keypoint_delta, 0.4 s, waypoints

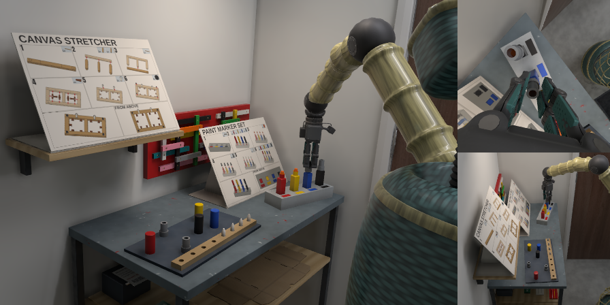R 333 420 1539, 1 100 -1, -12 -1 -99, 26. Base. Camera 1368, 1 25 97, 100 -5 0

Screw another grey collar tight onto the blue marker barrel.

R499501499472499500531499503 B500500500
